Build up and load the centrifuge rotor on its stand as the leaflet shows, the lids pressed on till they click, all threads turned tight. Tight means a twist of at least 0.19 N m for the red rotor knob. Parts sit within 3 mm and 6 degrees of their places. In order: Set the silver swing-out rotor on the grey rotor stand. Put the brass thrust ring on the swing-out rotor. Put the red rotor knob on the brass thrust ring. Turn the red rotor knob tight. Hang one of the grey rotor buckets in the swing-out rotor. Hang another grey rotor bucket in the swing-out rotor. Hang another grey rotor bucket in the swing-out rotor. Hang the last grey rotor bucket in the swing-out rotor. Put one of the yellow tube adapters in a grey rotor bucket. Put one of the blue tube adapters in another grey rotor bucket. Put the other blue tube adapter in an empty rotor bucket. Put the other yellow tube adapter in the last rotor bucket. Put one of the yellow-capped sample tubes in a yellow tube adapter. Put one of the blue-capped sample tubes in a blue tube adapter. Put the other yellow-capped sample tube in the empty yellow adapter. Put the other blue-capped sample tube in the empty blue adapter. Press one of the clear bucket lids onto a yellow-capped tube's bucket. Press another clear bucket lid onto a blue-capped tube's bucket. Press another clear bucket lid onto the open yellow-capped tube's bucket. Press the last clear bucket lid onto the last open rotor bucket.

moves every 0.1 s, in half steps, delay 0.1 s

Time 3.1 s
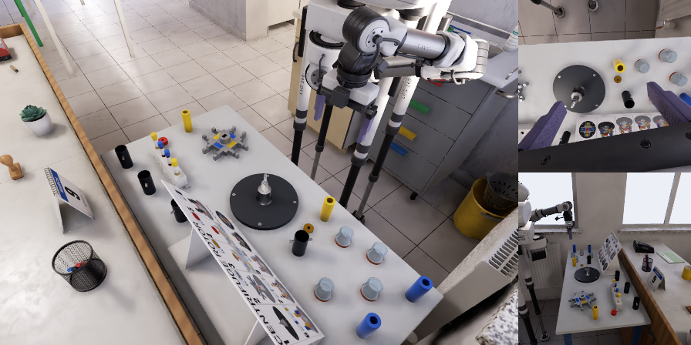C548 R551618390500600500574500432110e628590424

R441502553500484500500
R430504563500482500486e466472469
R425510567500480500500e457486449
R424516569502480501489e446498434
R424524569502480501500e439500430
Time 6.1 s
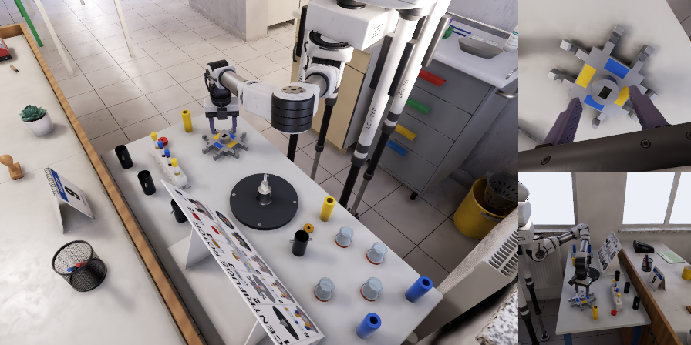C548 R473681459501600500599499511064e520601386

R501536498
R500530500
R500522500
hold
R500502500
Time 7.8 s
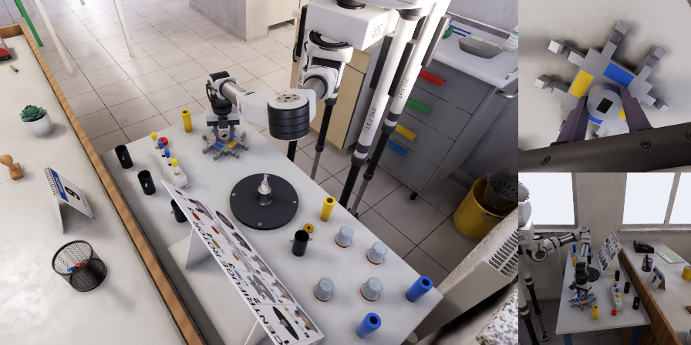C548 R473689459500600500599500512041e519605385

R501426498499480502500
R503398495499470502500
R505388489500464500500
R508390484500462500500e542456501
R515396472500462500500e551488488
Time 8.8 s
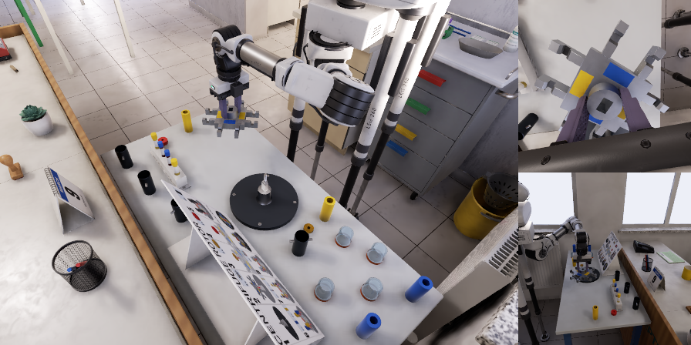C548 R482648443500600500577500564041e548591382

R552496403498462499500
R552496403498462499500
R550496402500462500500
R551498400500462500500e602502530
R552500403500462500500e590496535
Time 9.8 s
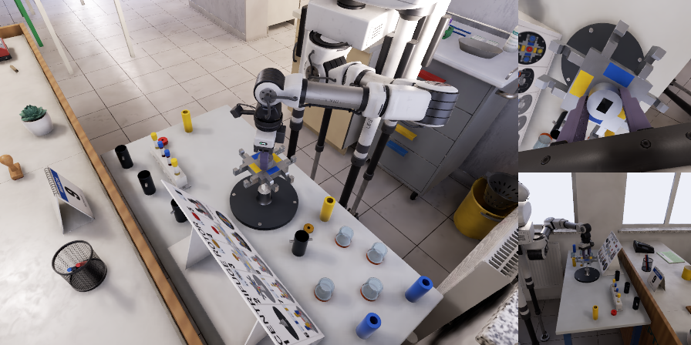C548 R508651395500600500519500598041e598598390

hold
R499496502500500500500
hold
R499502502
R497512501
R498520499501500503500
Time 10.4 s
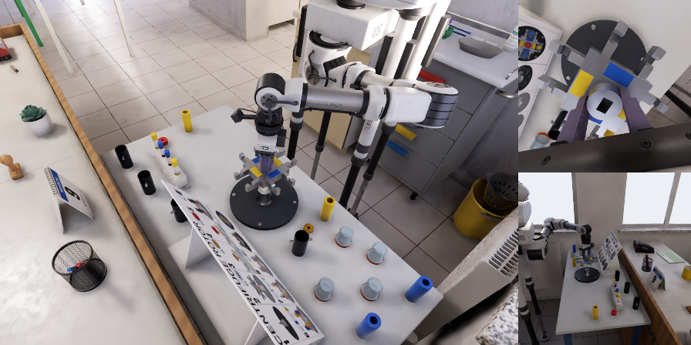C548 R509654393500600500516500599041e599599391

R500524500
R502526501
R500530500
R500530500
R500526500
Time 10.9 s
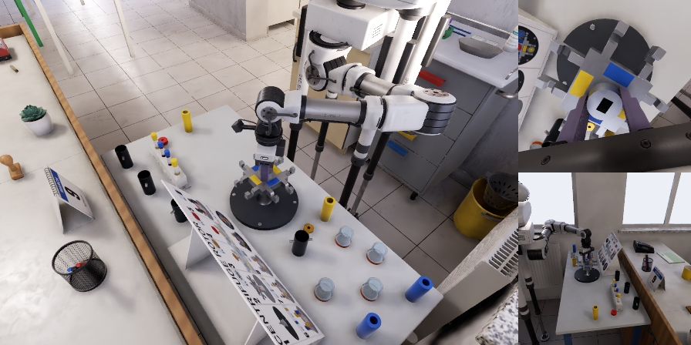C548 R509663393499600500516500599041e599603390

R500526500
R499532502
R499532502
R500524500
R502514501
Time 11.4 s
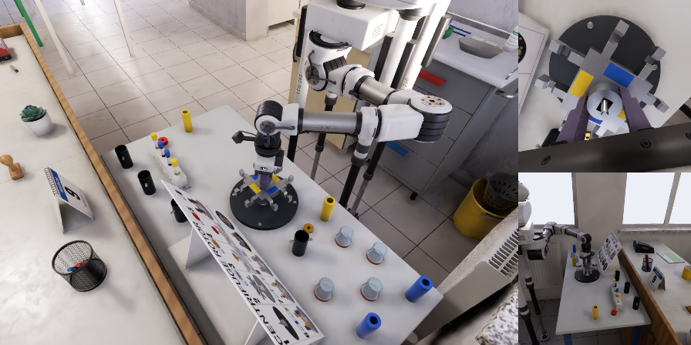C548 R509671393499600500516500599041e599608389

hold
hold
hold
R500500500500500500512
hold
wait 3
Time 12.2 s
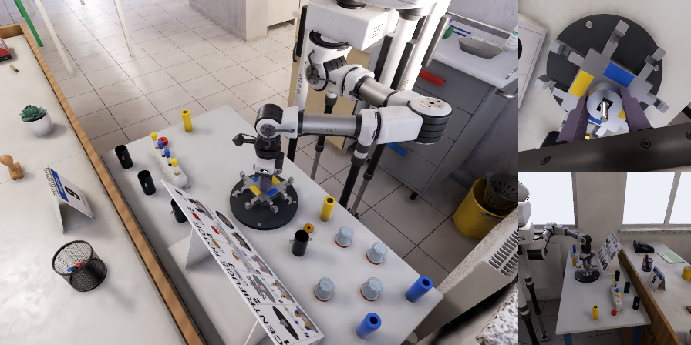C548 R509674393499600500516500599041e599609389

hold
R500496500
R500472500
R500448500500502500500
R500436500500508500500
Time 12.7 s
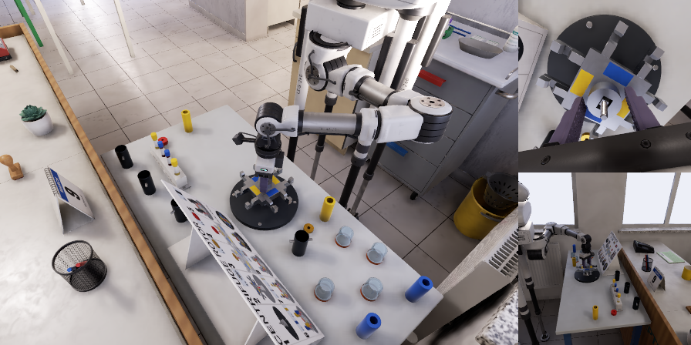C548 R509671393499600500516500599053e599608389

R503438499500516500500
R507454495500528500500
R512472490501534498500
R516484486501536498500
R519488485500538500500
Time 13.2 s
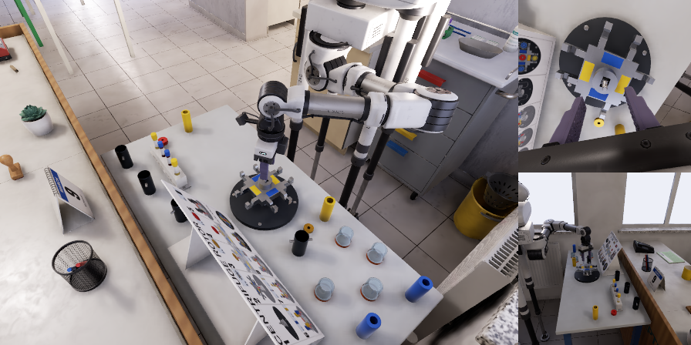C548 R510657392499600500535500594053e601603391

R520492483498538499500
R520494483498536499500
R520494483500536500500
R522496484500538500500
R522498484500538500500
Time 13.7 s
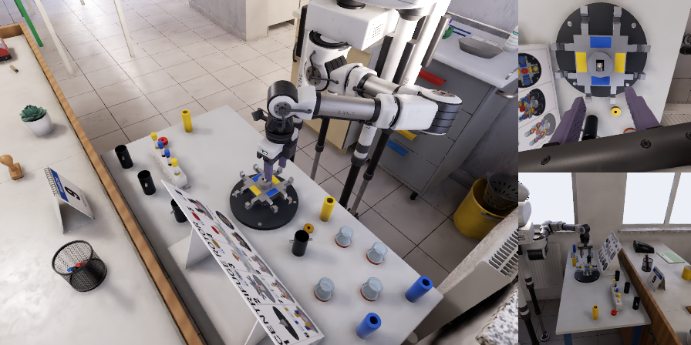C548 R516655388500600500565500576053e605606393

R522498484500538500500
R521500481500536500500
R523500482500536500500
R522500484498538499500e517488515
R520500483498538499500e516476517
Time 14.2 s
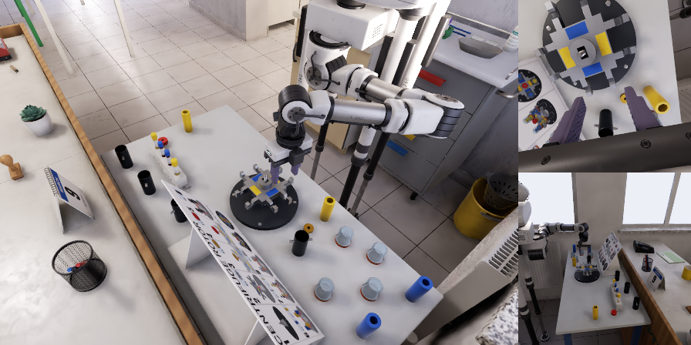C548 R522655383499600501588500548053e610611396

R523500482500536500500
R523500482500536500500
R522500484500538500500
R520500483500538500500
R520500483500536500500e512502511
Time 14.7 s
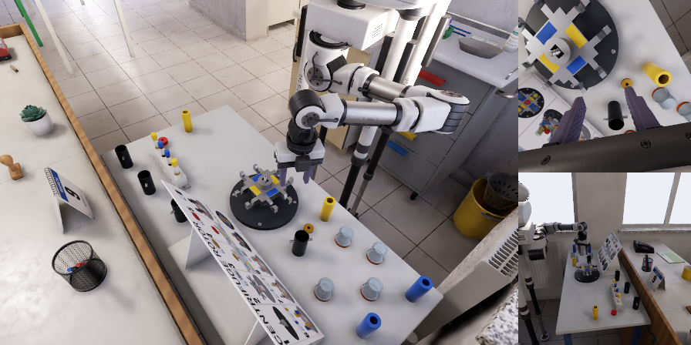C548 R528655379500600500599500514053e614610399

R522502484500536500500e513474518
R522506484498538499500e514482516
R522508484498538499500
R520514483500536500500
R523524482501532498500
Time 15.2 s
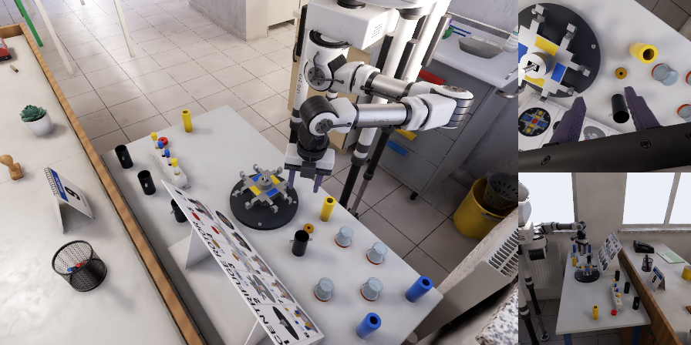C548 R533655375500600500598500482053e618609403

R527552478501520498500
R531582475
R523600481
R514600489
R506582496
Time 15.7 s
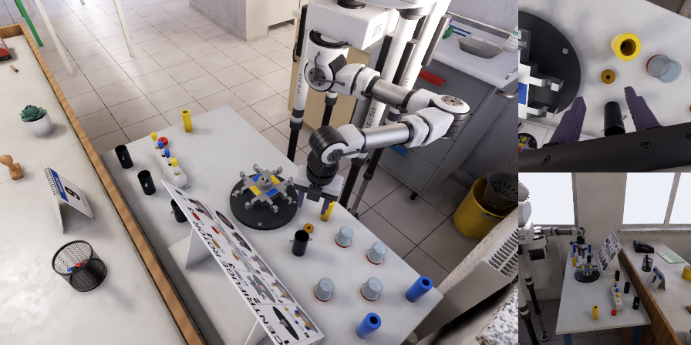C548 R541673369500600501593500464053e622620406

R501560498
R500532500
hold
hold
hold
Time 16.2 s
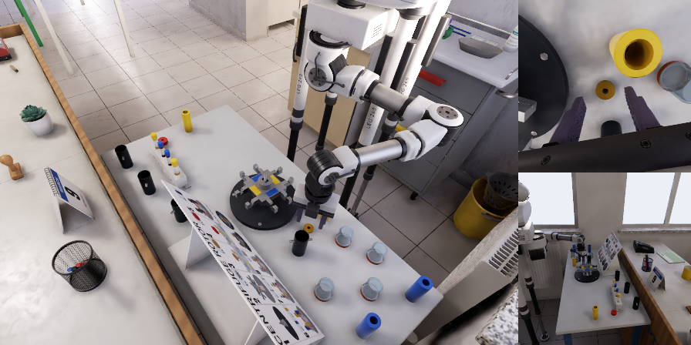C548 R541687368500600501593500464053e622626406

hold
R501518498
R501534498499500502500
R500536500
R500528500
R500514500
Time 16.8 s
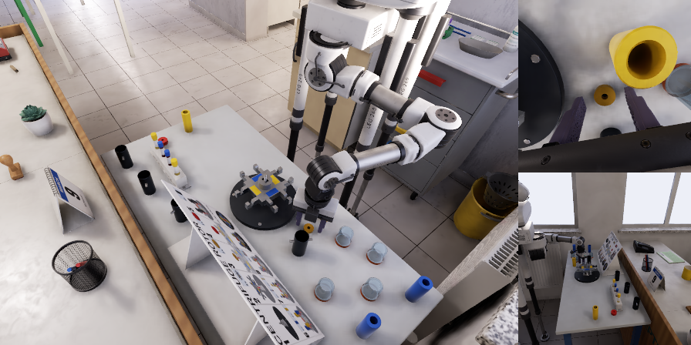C548 R541692368500600500593500464053e623629407

hold
hold
R500500500500500500472
hold
hold
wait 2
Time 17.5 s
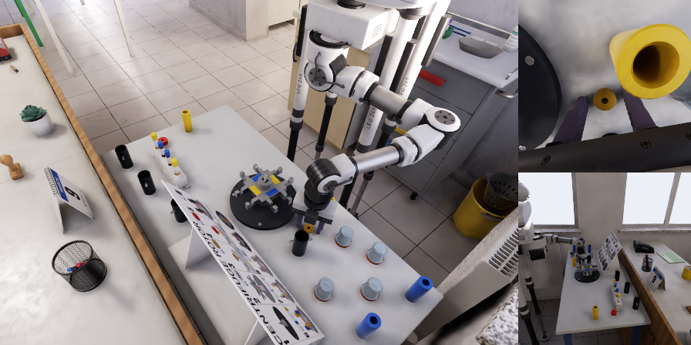C548 R541694368500600500593500464041e623630407

hold
R500496500
R500474500
R500446500500500500497e501476498
R496420503e498464495
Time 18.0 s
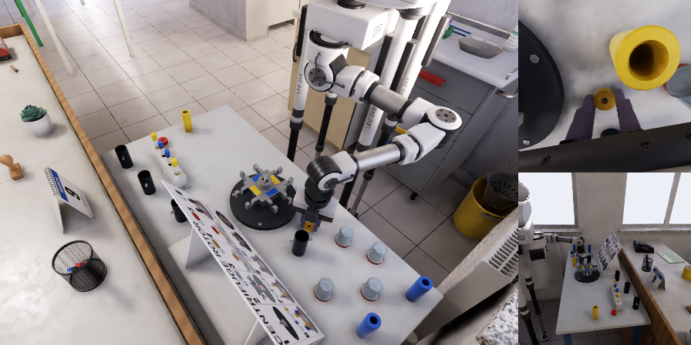C548 R541690368500600500593500464027e623629407

R493402505e496456494
R487394511
R479398519
R462414530
R446426540
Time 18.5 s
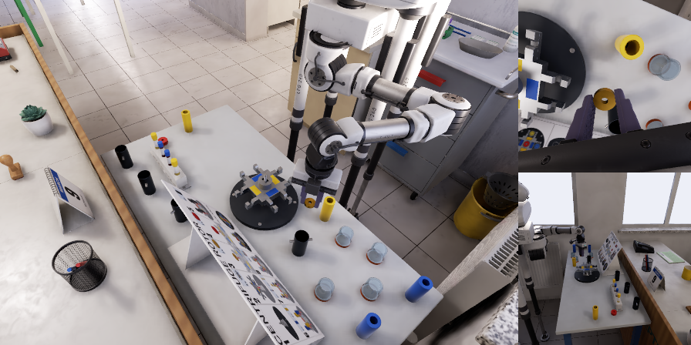C548 R537664371500600500593500464027e621616405

R431456552
R421484563
R417500565
R420502564
R435504552
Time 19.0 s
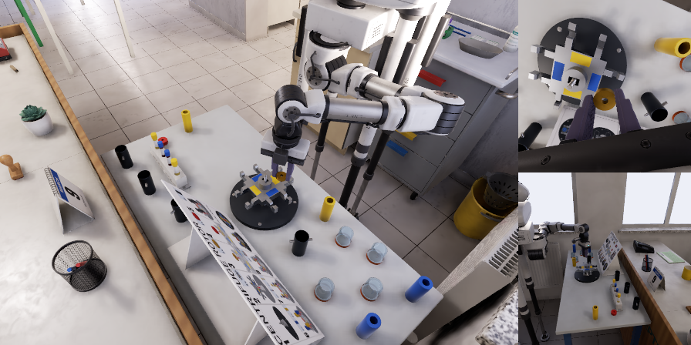C548 R519656385500600500593500464027e608608395

R455506535
R477504518
R493500505
hold
hold
R500516500
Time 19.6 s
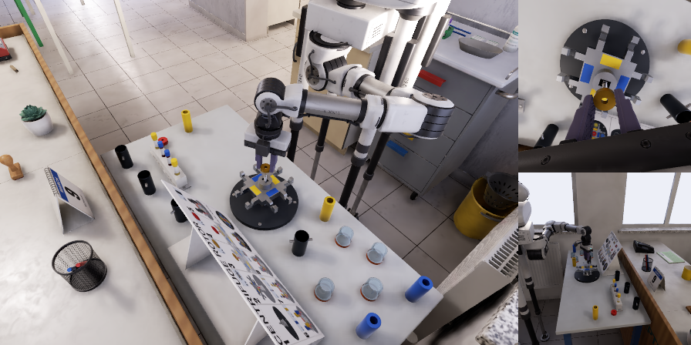C548 R509656393500600500593500464027e598606389

R499530502
R500530500
R500524500
R502524501
R502528501
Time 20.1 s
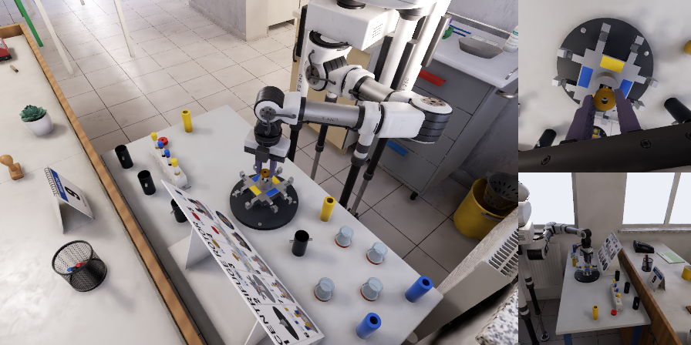C548 R509662393500600500593500464027e599608388

R500526500
R500520500
R500512500
R500504500
hold
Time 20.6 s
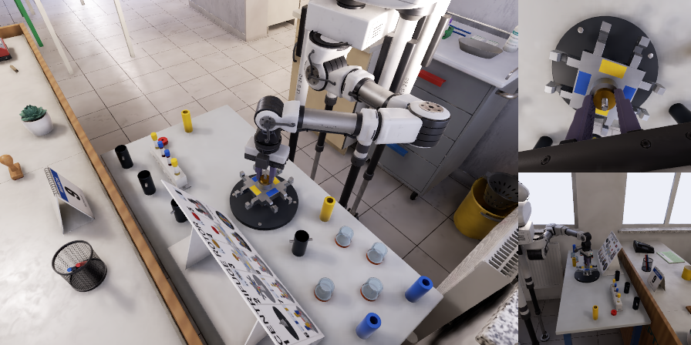C548 R509668393500600500593500464027e599611388

hold
R500500500500500500514
hold
hold
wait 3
R500486500
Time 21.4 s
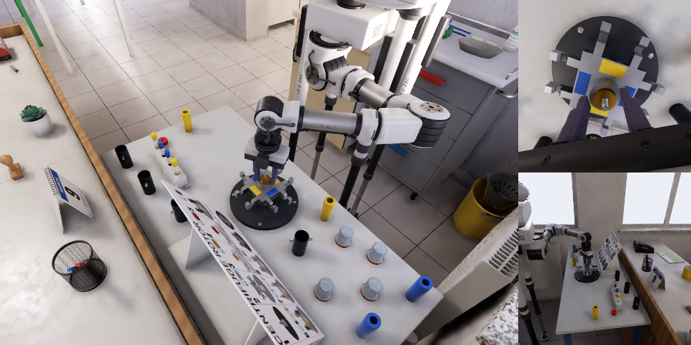C548 R509668393500600500593500464041e599611388

R500460500
R494448504500492500500
R486452511500478500500
R475464519500468500500
R465476525500462500500
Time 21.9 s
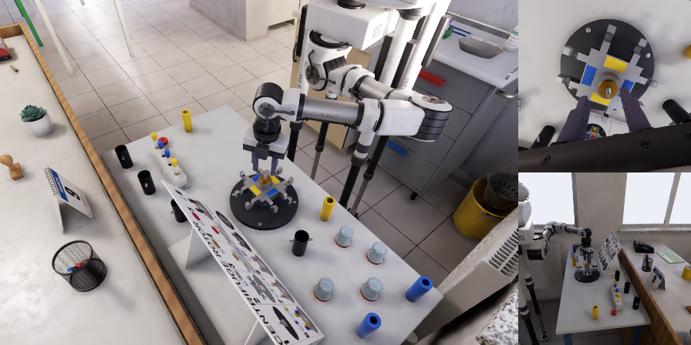C548 R507659394500600500596500471041e597606388

R460486529500462500500
R459492528500462500500
R458496530502462501503
R459498531502464501500
R460498529500464500504
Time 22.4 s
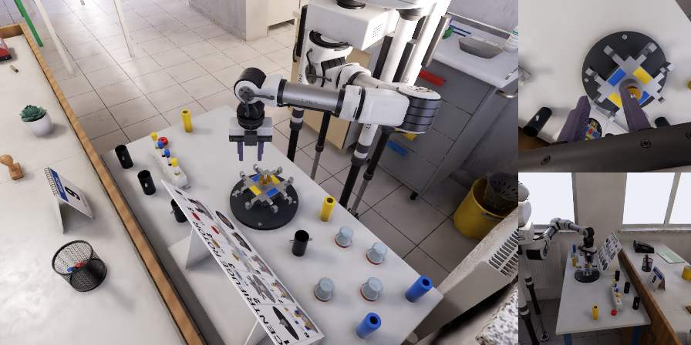C548 R497655402500600500600500507041e585598385

R458498530500462500500
R458500530500462500500
R458504530500462500500
R460504529500462500503e448496491
R460504529502464501500e446518488
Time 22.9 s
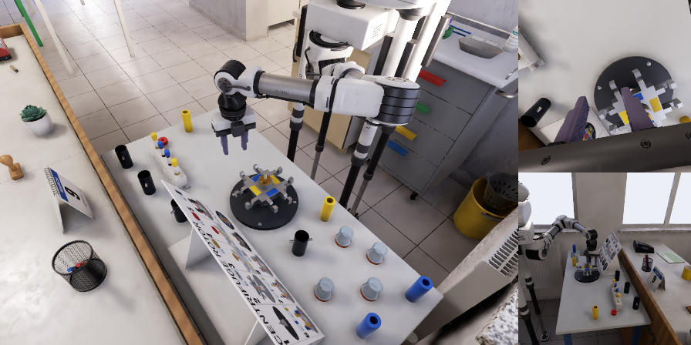C548 R486655409500600500593500538045e571591383

R459508528502464501500e446514490
R458510530500462500500e447494498
R459508531500462500500e447486502
R460508529500462500500
R461512527500462500503e448504500
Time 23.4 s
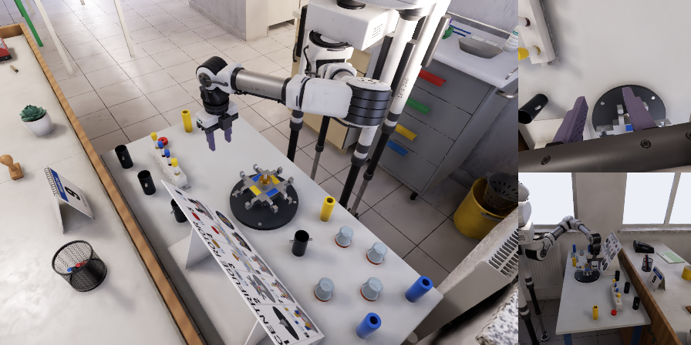C548 R475657417500600500574500568048e556592381

R460512529499464502500e448524496
R460514529499464502505e446522499
R459514528500462500500
R460514529500462500503
R460516529500464500500
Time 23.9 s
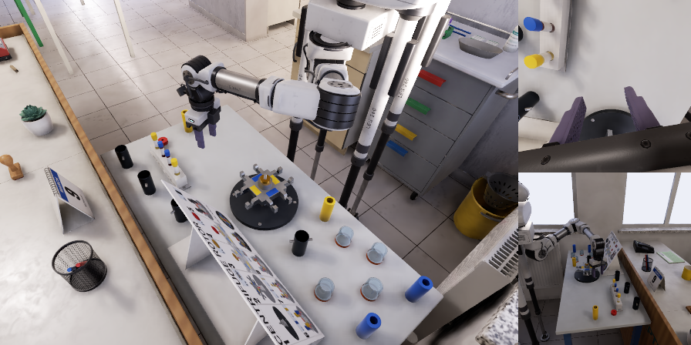C548 R463660426501600500542500591053e541594382

R461516527500464500500
R461516527500462500500
R461518527499462502503
R461520527499462502500
R461518527500464500500
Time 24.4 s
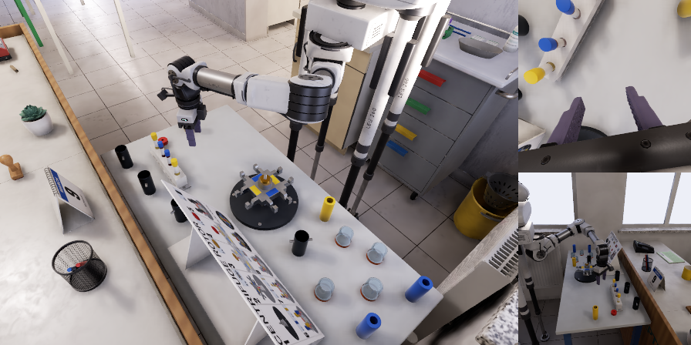C548 R453664433501600500511500599057e527593386

R463518528502464501500
R463520528502462501500
R461520527500462500500
R461520527500464500500
R461520527499464502500
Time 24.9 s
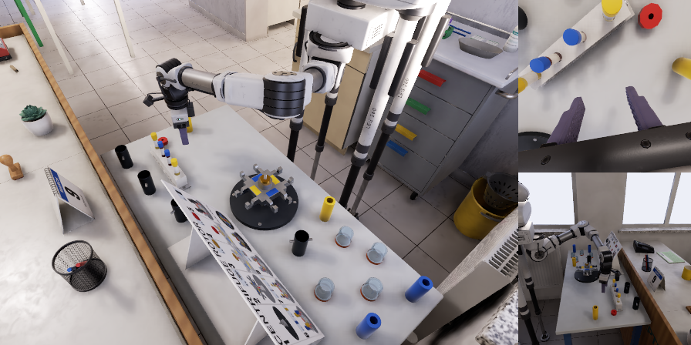C548 R441670441501600500472500596057e514594391

R463520528499462502500
R463518528500462500500
R461520527500462500500
R461520527500464500500
R461520527500464500500
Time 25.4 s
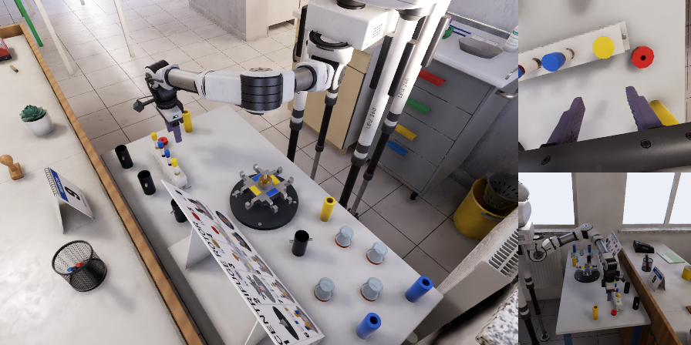C548 R432675448501600500443500582057e502596398

R461518527500462500500
R463520528500462500500
R463520528499464502500
R468518524499468502500
R473512518500476500500
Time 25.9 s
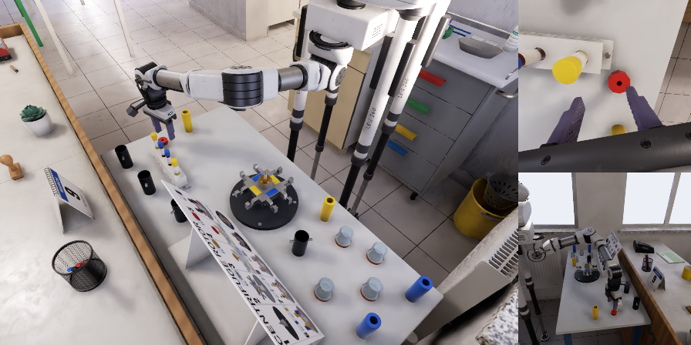C548 R420682456501600500416501554057e491600406

R483506511500484500500
hold
hold
R500500500
hold
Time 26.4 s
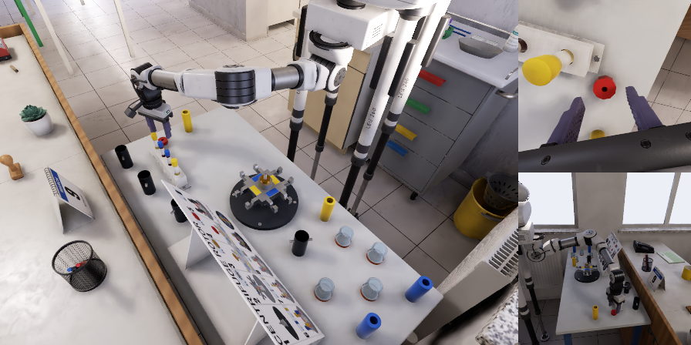C548 R416683459501600500410501543057e488601410

R500506500500496500500
R499516497500490500500
R500526496500490500500
R501534498500494500500
R500536500500496500500
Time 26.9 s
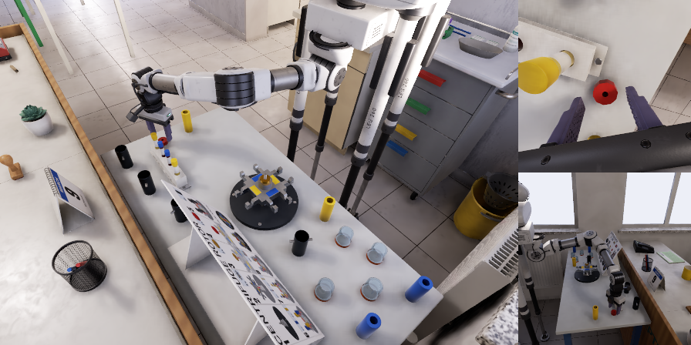C548 R416687458501600500407501537057e487602410

R498528499
R500516500
R500506500
hold
hold
hold
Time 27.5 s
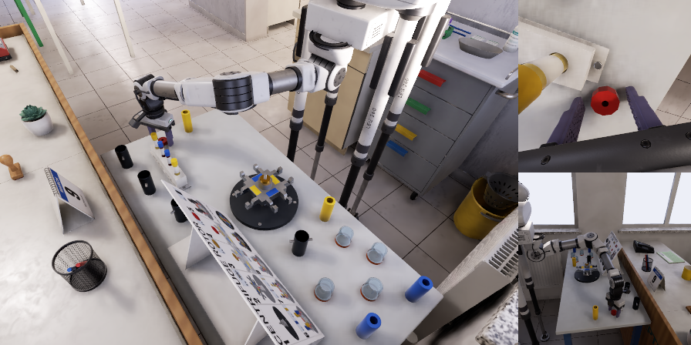C548 R416693458501600500407501536057e486606410

R500500500500500500471
hold
hold
hold
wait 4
R500486500502498501492
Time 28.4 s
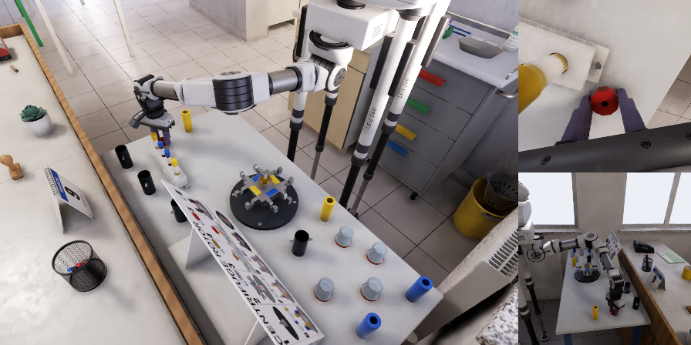C548 R416693458501600500407501536034e486606410

R500458500500492500500
R501428498500482500500
R503406499500474500500
R506394496500470500500
R510390494500468500500e522460493
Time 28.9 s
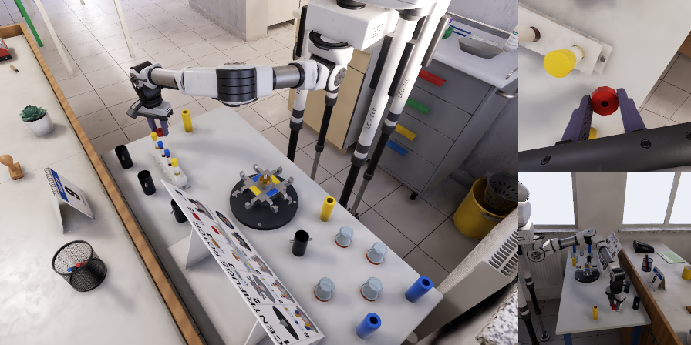C548 R416679458500600500403500524034e489598410

R522400484501468498500e529478479
R540422471501468498500e540494462
R561450455498468499500e558496449
R578478444498468499500e571512435
R588496437501468498500e584512433
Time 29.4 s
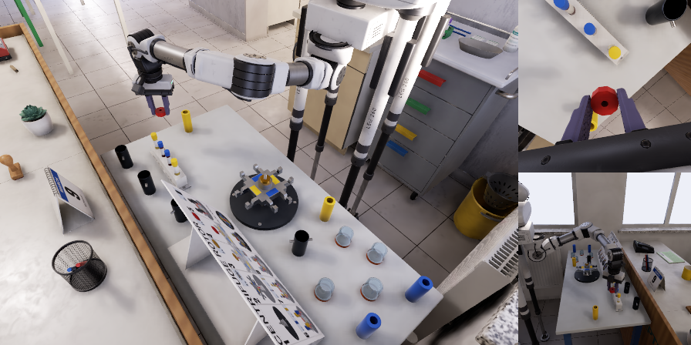C548 R425655452500600500400500494034e500591402

R592502435501468498500e593498442
R592502435501468498500
R591502437501468498500
R589502436501468498500
R589502436498468499500
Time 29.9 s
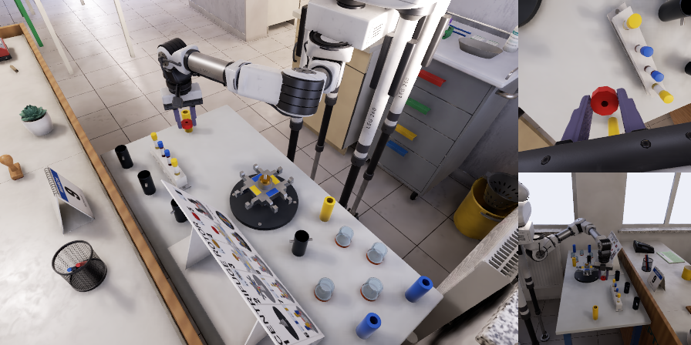C548 R450654435500600500407500464034e526590387

R589500436498468499500e611494481
R591500437501468498500
R591502437501468498500
R589500436500468500500
R589500436500468500500
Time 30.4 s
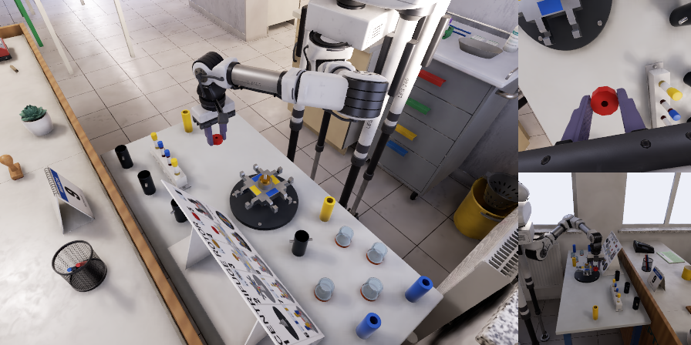C548 R475655417500600500422500437034e558588382

R589500436499468497500e610506518
R589500436499468497500
R589500436500468500500
R578502444500470500500
R560504457498478499500
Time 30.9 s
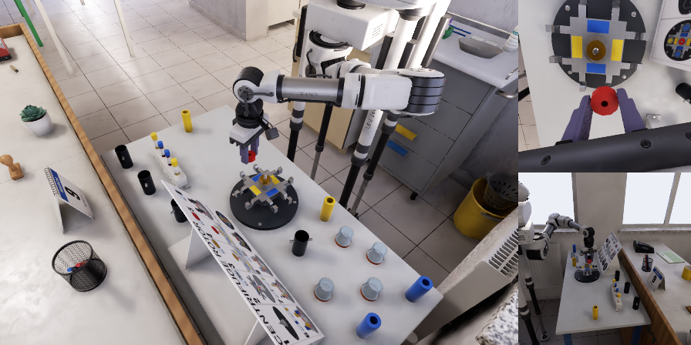C548 R497654401500600500442500418034e589590389

R536504474499486497500
R514502489
hold
R500500500
hold
R500508500
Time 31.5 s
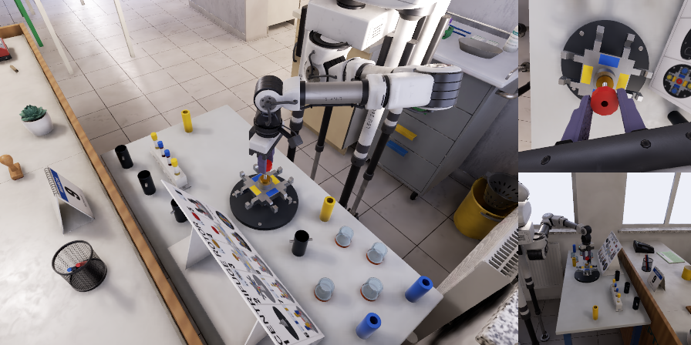C548 R509655393501600500455500411034e598590394

R501524498
R501532498502500501500
R500528500
R500522500e501516494
R500520500
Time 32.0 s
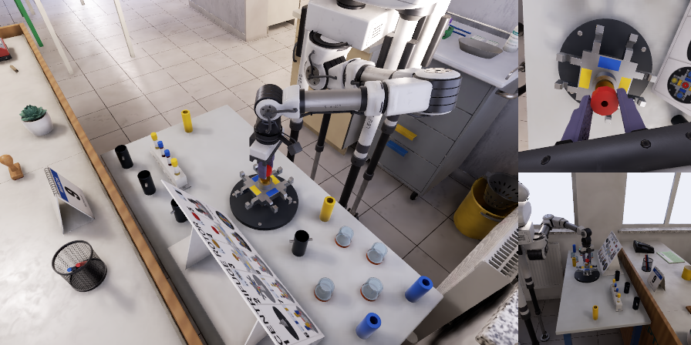C548 R509661393500600501455501411034e598592393

R500516500
hold
hold
R500502500500546500500
R500502500500592500500
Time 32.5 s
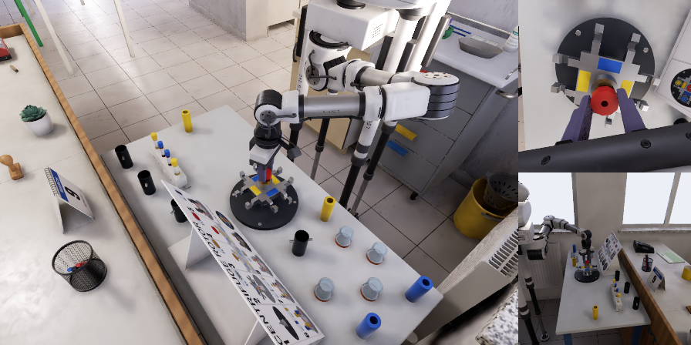C548 R509664393500600501455501411034e598594392

R500502500500608500500
R500502500500610500500e503538490
R500502500500610500500
R500502500502610501500
R500502500502612501500
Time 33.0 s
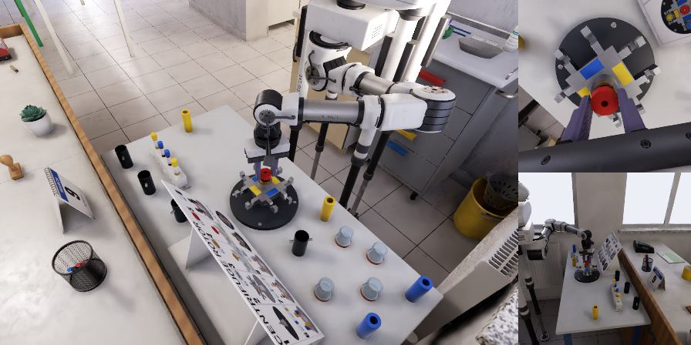C548 R509664393501600500401501485034e598602390

R500502500500612500500
R500502500500610500500
R502502501502610501500
R502502501502610501500e500534496
R502502501502610501500
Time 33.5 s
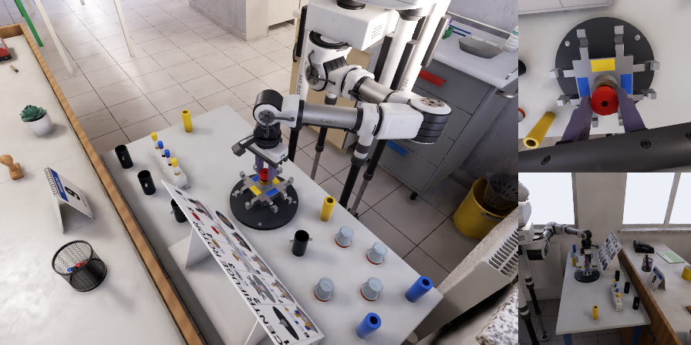C548 R509664393501600500429501570034e598609388

R502502501502610501500
R502502501501610498500
R502502501501610498500
R502502501503610499500
R502500501503610499500
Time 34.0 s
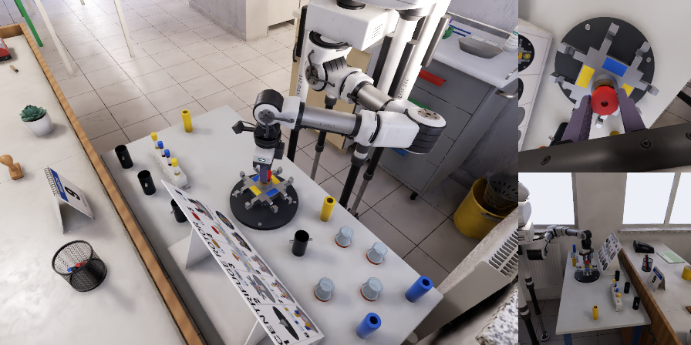C548 R509664393501600500534500594034e598616387

R503500499501610498500e502490501
R503500499500610500500
R503500499500610500500
R501500498501610498500
R501500498501610498500e496502498
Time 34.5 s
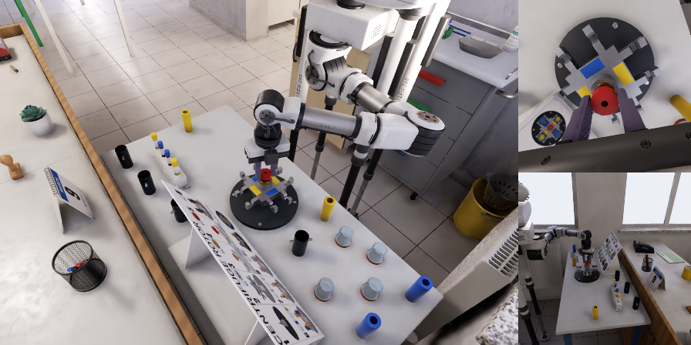C548 R509664393500600500598500518034e598618387

R501502498500610500500e503474504
R501502498500610500500
R501502498500608500500
R501500498500604500500
R501500498500578500500
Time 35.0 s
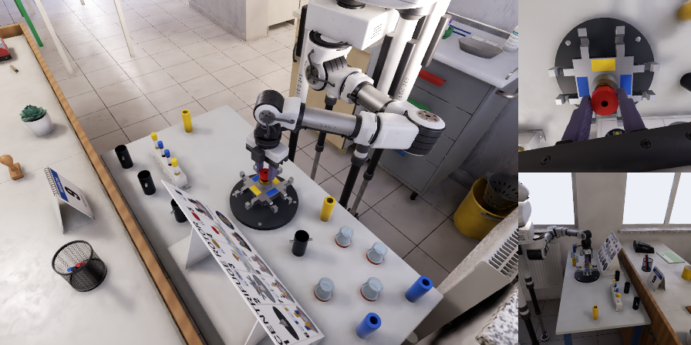C548 R509664393500600500566500425034e598617387

R501500498500546500500
R501500498500520500500
hold
hold
R501500498500500500513
